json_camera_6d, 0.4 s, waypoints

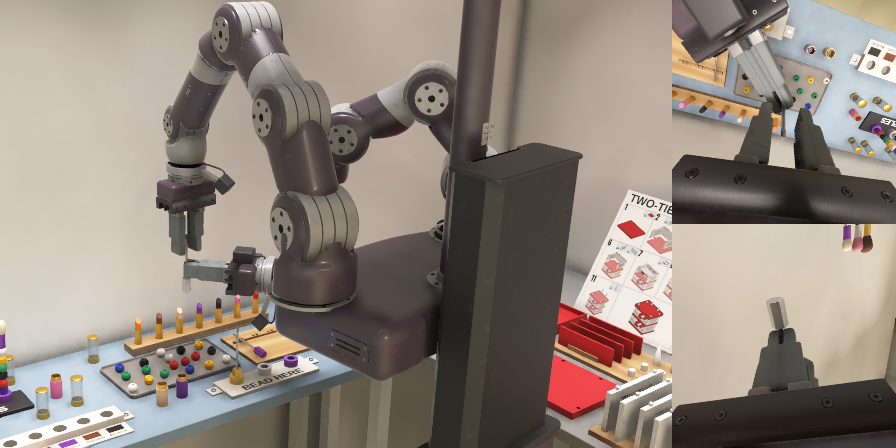R -260 80 1818, -99 -8 10, -12 32 -94, 3. L -267 38 1804, -5 95 32, -70 20 -68, 26. Base. Camera 902, 5 -94 -33
{"right": {"position": [-0.260, 0.080, 1.818], "rotation": [-0.048, 0.944, 0.328, -0.121, 0.320, -0.940], "gripper": 0.003}, "left": {"position": [-0.267, 0.038, 1.804], "rotation": [0.711, 0.257, -0.655, -0.702, 0.198, -0.684], "gripper": 0.026}, "base": [0.000, 0.000, 0.000]}

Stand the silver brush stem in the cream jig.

{"right": {"position": [-0.259, 0.080, 1.818], "rotation": [-0.048, 0.944, 0.328, -0.121, 0.320, -0.940], "gripper": 0.000}, "left": {"position": [-0.266, 0.041, 1.805], "rotation": [0.710, 0.268, -0.651, -0.702, 0.202, -0.682], "gripper": 0.000}, "base": [0.000, 0.000, 0.000]}
